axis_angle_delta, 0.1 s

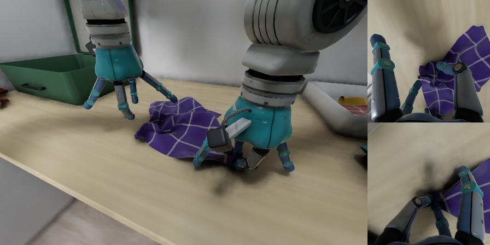R 325 -83 821, 0 0 -100, 100 -1 0, 0, tips 0 2 122, 75 0 122, 0 8 127, -83 0 119. L 430 143 874, 13 2 -99, 97 19 13, 46, tips 0 30 123, 94 0 110, 0 -30 123, -96 0 108. Base. Head 4 34. Camera 166 6 1014, 83 6 -56, 7 -100 0

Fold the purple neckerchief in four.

right position: 0.0 0.0 0.0; gripper: 0.1; thumb: 0.0 2.6 -2.3; index: 0.0 0.0 0.0; middle: 0.0 -4.3 -4.2; ring: -0.2 0.0 -0.2
left position: 0.4 -0.3 -1.2; rotation: 0.09 -0.26 -0.96 7.3; gripper: 4.7; thumb: 0.0 0.0 0.0; index: 0.3 0.0 -0.3; middle: 0.0 -0.1 0.0; ring: 0.0 0.0 0.0
